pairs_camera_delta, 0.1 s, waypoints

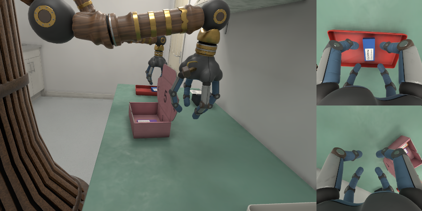R 112 7 637, -14 88 45, -19 -47 86, 64, tips 0 -42 179, 41 0 179, 0 41 179, -42 0 179. L -16 -173 1354, -10 93 35, 56 -24 79, 90, tips 0 55 179, 55 0 179, 0 -54 179, -55 0 179. Base. Camera 1266, 9 -93 -36

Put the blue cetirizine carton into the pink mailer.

R: position x=+0 y=+0 z=+0 rotation rx=+0.1 ry=+0.5 rz=+0.4 grip=+1 thumb thumb_x=+0 thumb_y=+0 thumb_z=+0 index index_x=+0 index_y=+0 index_z=+0 middle middle_x=+0 middle_y=+0 middle_z=+0 ring ring_x=+0 ring_y=+0 ring_z=+0 | L: position x=-4 y=+30 z=+11 rotation rx=+0.0 ry=+0.4 rz=+0.0 grip=-1 thumb thumb_x=+0 thumb_y=+0 thumb_z=+0 index index_x=-1 index_y=+0 index_z=+0 middle middle_x=+0 middle_y=+0 middle_z=-1 ring ring_x=+1 ring_y=+0 ring_z=+0 | base forward=+0 left=+0 turn_left=+0.0
